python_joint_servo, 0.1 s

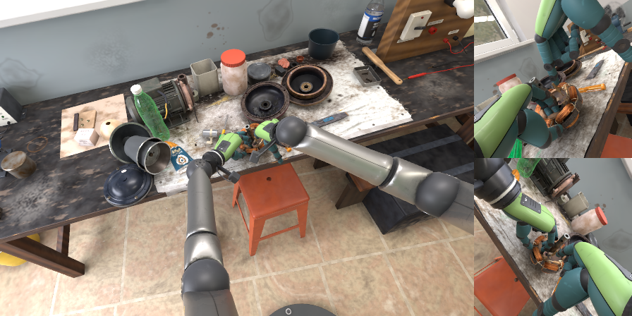R joints 46 6 -55 74 12 -71 29, 639 9 95, 7 -18 -98, 94 34 0, 72, tips 15 -12 123, 14 106 124, 6 44 74, -10 40 66, -22 39 59. L joints 37 7 -16 43 91 -43 -77, 700 68 34, 27 -51 -81, -65 53 -55, 21, tips 15 -30 124, 24 -64 125, 6 -68 125, -10 -43 56, -22 -42 51. Camera 160 197 779, 56 -10 -82, -25 -97 -5
right.servo_j([0.803, 0.106, -0.959, 1.289, 0.212, -1.241, 0.502])
right.gripper.move(0.072)
right.move_thumb(0.015, -0.012, 0.123)
right.move_index(0.014, 0.106, 0.124)
right.move_middle(0.006, 0.044, 0.074)
right.move_ring(-0.010, 0.040, 0.066)
right.move_little(-0.022, 0.039, 0.059)
left.servo_j([0.638, 0.119, -0.282, 0.748, 1.590, -0.749, -1.341])
left.gripper.move(0.021)
left.move_thumb(0.015, -0.030, 0.124)
left.move_index(0.024, -0.064, 0.125)
left.move_middle(0.006, -0.068, 0.125)
left.move_ring(-0.010, -0.043, 0.056)
left.move_little(-0.022, -0.042, 0.051)

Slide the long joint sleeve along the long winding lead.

right.servo_j([0.801, 0.107, -0.960, 1.283, 0.215, -1.232, 0.496])
right.move_index(0.016, 0.105, 0.124)
right.move_middle(0.006, 0.043, 0.075)
right.move_little(-0.021, 0.039, 0.060)
left.servo_j([0.638, 0.117, -0.279, 0.745, 1.593, -0.747, -1.346])
left.gripper.move(0.006)
left.move_thumb(0.020, -0.065, 0.108)
left.move_index(0.021, -0.045, 0.118)
left.move_middle(0.005, -0.050, 0.118)
